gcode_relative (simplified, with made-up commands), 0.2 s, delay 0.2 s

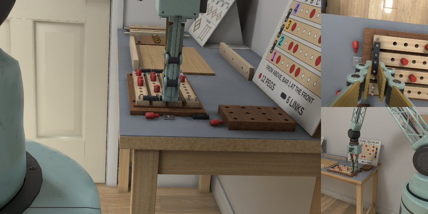R 657 -282 51, 1 0 -100, 100 -4 1, 13. Camera -285 -147 327, 94 -12 -32, -10 -99 6

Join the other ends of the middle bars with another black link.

G91 G1 X-0.2 Y-0.6 Z0.2 A0.3 B0.3 C0.0 S23.0
